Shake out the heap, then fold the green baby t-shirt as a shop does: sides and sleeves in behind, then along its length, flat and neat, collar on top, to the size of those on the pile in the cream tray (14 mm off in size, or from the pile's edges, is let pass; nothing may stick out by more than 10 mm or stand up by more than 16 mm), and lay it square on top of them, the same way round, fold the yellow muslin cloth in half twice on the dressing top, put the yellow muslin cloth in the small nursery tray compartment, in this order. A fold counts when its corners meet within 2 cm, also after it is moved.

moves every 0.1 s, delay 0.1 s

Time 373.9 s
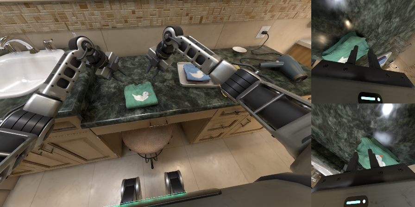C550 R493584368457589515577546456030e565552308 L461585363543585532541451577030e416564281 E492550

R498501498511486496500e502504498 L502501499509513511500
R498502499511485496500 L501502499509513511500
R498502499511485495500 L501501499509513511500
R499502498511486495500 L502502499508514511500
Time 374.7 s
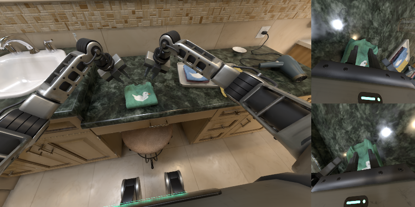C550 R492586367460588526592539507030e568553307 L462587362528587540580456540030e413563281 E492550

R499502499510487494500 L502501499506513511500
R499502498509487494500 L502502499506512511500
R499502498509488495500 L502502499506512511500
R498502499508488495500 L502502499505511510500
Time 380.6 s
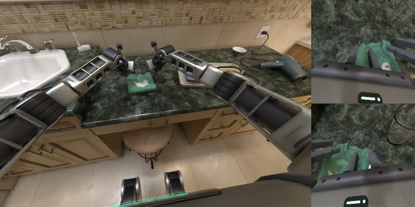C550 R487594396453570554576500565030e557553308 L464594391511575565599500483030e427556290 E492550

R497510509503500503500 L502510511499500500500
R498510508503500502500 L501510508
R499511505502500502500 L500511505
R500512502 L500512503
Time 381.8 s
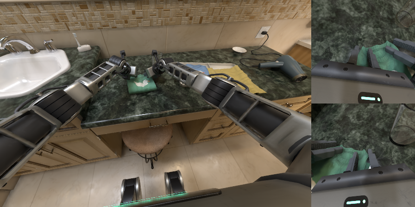C550 R486603400449564558576500565027e550557307 L464604395511575565599500483026e435556292 E492550

R501503500
hold
hold
R501503500499500500495 L499503500499500500493
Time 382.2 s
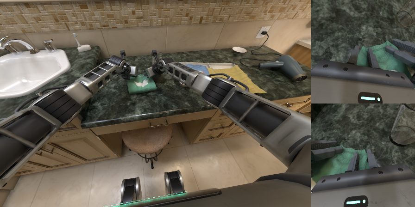C550 R486603400450564558576500566025e550557307 L464604395511575565599500483026e435556292 E492550

hold
L500503500
hold
hold
R501503500500501499492 L499503500500500501493
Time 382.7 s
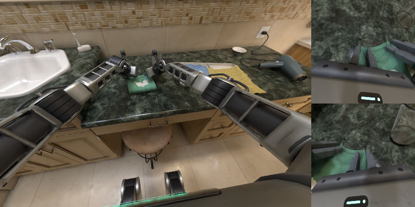C550 R486603400449564558575500566020e550557307 L465604395512575565599500483019e435556292 E492550

hold
hold
hold
R502503500499500499496 L499503499499499500496
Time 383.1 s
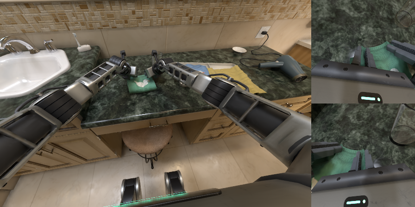C550 R486603400450564559576500565012e550557307 L465604395511575565598500483012e435556292 E492550

hold
hold
hold
R501503500500500499495 L499503500499500500495
hold
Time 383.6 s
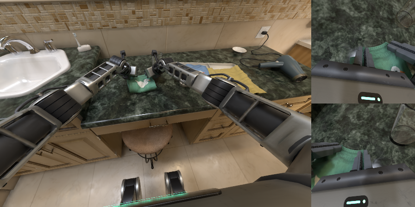C550 R486603400450564558576500565004e550557307 L465604395511575565599500483003e435556292 E492550

hold
hold
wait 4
R502501500 L499500499500500501500
R502497499 L499497499501500500500
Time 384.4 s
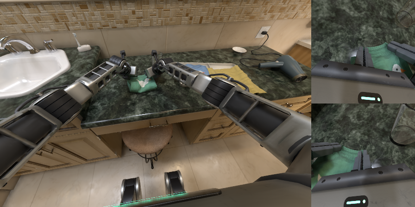C550 R486603400450564558576500565004e551557307 L465604395511575565599500483003e435556291 E492550

R502491499500500500500 L499491498502500500500
R501484498 L500484497502500500500
R501482497501500501500 L501482496502500500500
R501484497 L501484497503500499500
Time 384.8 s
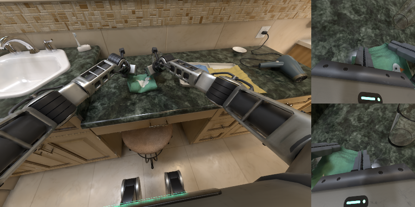C550 R486598399450563559576500565004e555556307 L465598394511573567599500483003e431557290 E492550

R501489499 L500489498
R500494500
hold
hold
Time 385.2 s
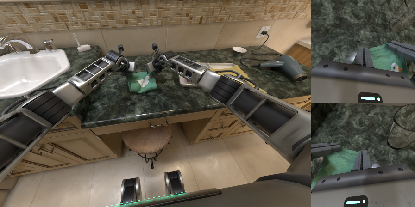C550 R486595398450563559576500565004e556555308 L465596393512572568599500483003e429557290 E492550

hold
R501493496 L501492497501500500500
R502485493500500501500 L503484493502499500500
R503478490501499501500 L503478489503499500500
R503476489 L503476488504499500500
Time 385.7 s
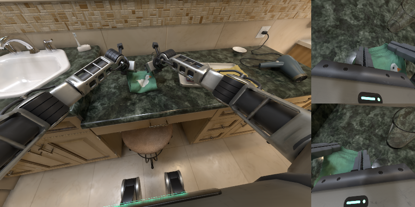C550 R487591396449563559576500565004e561555308 L466591391511571570599500484003e425557289 E492550

R503474488 L503474488504499500500
R504473487501500501500 L504473486504499499500
R504475485501499501500 L505475485504499499500
R504477484501499501500 L505478484503499499500
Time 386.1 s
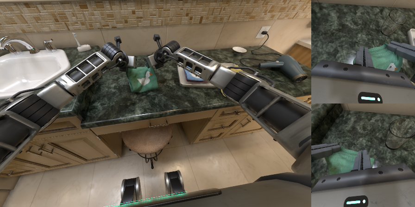C550 R489580391448561560575500566004e569553307 L467580385511566574599500485003e419557287 E492550

R505479483501499501500 L505480483503498500500
R506480481502498502500 L505481481503498500500
R506482478502498502500 L507482478503499500500
R506483476502498502500 L507482476503498500500
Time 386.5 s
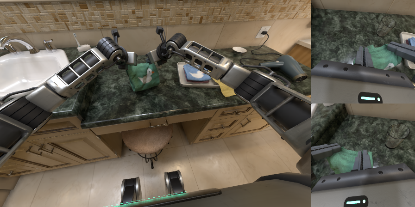C550 R491571383446559560574500567004e577552305 L469571378509562578599500488003e415557285 E492550

R507484475502498502500 L507484474502498499500
R508486474502498502500 L507486474502498499500
R507490473502498502500 L507490474503498500500
R507493473502498502500 L507493474503498500500
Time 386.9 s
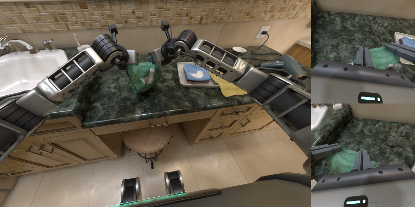C550 R494564372442555561572499569004e586552302 L472564366508559580600500491003e413558283 E492550

R507498473502498503500 L508498473503498500500
R508502473502498503500 L508502472503498500500
R508506471502497502500 L508506471503497500500e498506495
R508507470502497502500 L508507471503497500500e493492500
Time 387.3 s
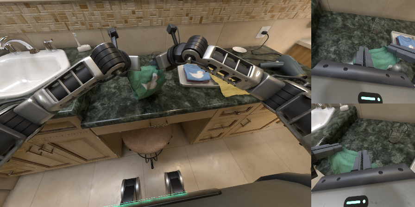C550 R497564360439551561570500571004e595555295 L476564354506555583600500493003e412561281 E492550

R508509471502498503500 L509509471503497500500e489478505
R507509473502498502500 L508509473502498500500e490468509
R506508477501498502500 L506508478502498500500e493470509
R505506482501498502500 L504507483501498500500e497476508
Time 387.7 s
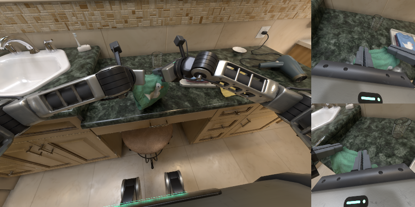C550 R500567348435547560568500573004e602558288 L479567342502551586600500497003e408550284 E492550

R503504490 L502504490e500485505
Le499494502
L500500500500500500500
hold
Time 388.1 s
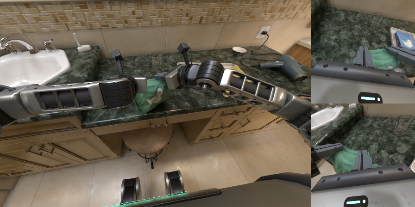C550 R502568344434545560567500574004e604558286 L480569339501550586600500499003e408547285 E492550

hold
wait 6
R499492504 L499492504501500500500
R498483509501500501500 L497483509
R497477512 L496477512502500500500
